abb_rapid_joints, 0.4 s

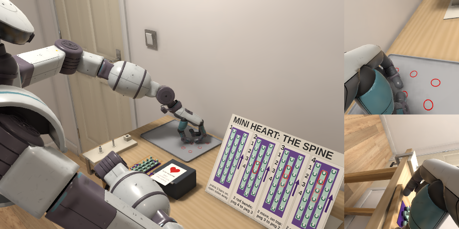R joints 64 33 -84 131 14 -51 -16, 444 148 31, 64 19 -75, -23 97 5, 46, tips 14 12 151, 21 103 153, 9 54 93. L joints 107 45 -113 77 110 -26 -15, 834 241 8, -6 -10 -99, -81 59 -1, 0, tips 24 -44 133, 27 -73 136, 8 -54 93. Torso joints 476. Camera 20 -893 832, 48 76 -44, 83 -55 -5
T_ROB_R: MoveAbsJ [63.8,33.1,-84.2,130.9,14.0,-51.4,-16.4], vmax, fine, tool0;
T_ROB_R: g_MoveTo 46.0;
T_ROB_R: Set_thumb [13.8,12.4,150.9];
T_ROB_R: Set_index [20.5,103.4,152.8];
T_ROB_R: Set_middle [8.5,54.4,92.9];
T_ROB_L: MoveAbsJ [107.4,45.2,-113.5,77.2,109.6,-25.8,-14.6], vmax, fine, tool0;
T_ROB_L: g_MoveTo 0.0;
T_ROB_L: Set_thumb [24.3,-43.6,133.4];
T_ROB_L: Set_index [27.3,-73.2,135.6];
T_ROB_L: Set_middle [8.3,-54.2,93.2];
Set_torso [476.1];

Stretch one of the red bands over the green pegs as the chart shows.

T_ROB_R: MoveAbsJ [63.7,33.4,-84.4,129.2,15.1,-49.0,-16.5], vmax, fine, tool0;
T_ROB_R: g_MoveTo 30.5;
T_ROB_R: Set_thumb [26.3,17.7,152.7];
T_ROB_R: Set_index [23.1,103.2,153.8];
T_ROB_R: Set_middle [8.6,54.3,92.9];
T_ROB_L: MoveAbsJ [106.7,44.9,-112.8,76.3,110.0,-25.9,-15.5], vmax, fine, tool0;
T_ROB_L: Set_thumb [24.3,-43.5,133.4];
T_ROB_L: Set_middle [8.3,-54.2,93.6];
